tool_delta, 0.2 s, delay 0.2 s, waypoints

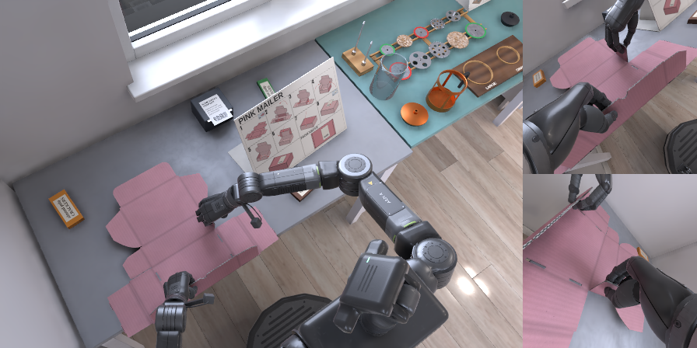R -95 1369 514, -15 98 14, -90 -7 -44, 0, tips 15 45 121, 22 55 124, 4 59 125, -12 62 122, -27 56 109. L -142 1373 293, 26 96 7, 32 -2 -95, 0, tips 21 -46 121, 20 -57 125, 4 -53 124, -11 -49 120, -28 -54 109. Base. Camera 1428, 4 89 45, 100 -5 0

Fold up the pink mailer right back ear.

R529495503497484498500t506526485i498484493m500491496r501497499l500501500 L500500501499500499500t497476487i500523489m500506497r500502499l500500500 B500500500
